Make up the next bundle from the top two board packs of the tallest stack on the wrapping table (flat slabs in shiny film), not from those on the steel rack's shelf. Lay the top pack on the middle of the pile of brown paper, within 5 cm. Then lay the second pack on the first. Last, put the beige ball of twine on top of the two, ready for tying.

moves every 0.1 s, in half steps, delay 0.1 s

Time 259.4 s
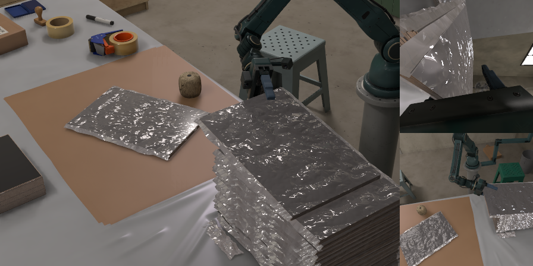C535 R531730596515525404514404477066

R502456496500500500460
R502482498500500500466
R500496500
hold
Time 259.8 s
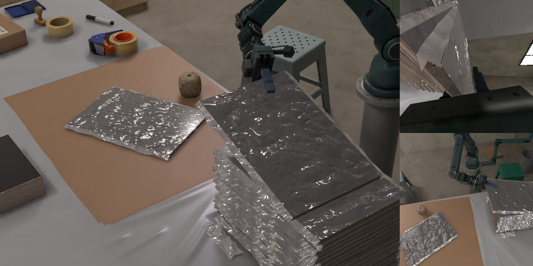C535 R532722595515525404514404477031

hold
hold
hold
R498476502500502500500
R494456503500506500500
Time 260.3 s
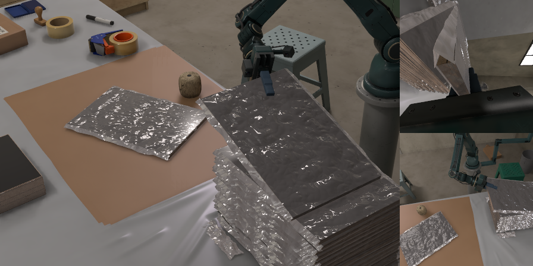C535 R532722595515525404514404477013

R485444508498516502500
R479444509492524501500
R474454513490532499500
R472466515490534499500
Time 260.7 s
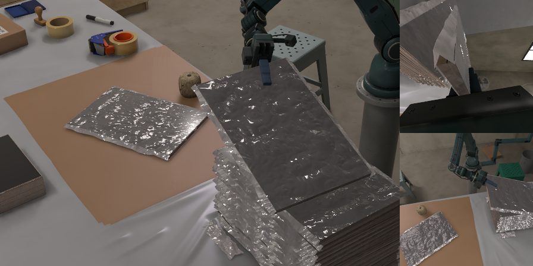C535 R529714596505529404513405472013

R468476518492536501500
R463482520490536501500
R461488523490536501500
R458494527490536501500
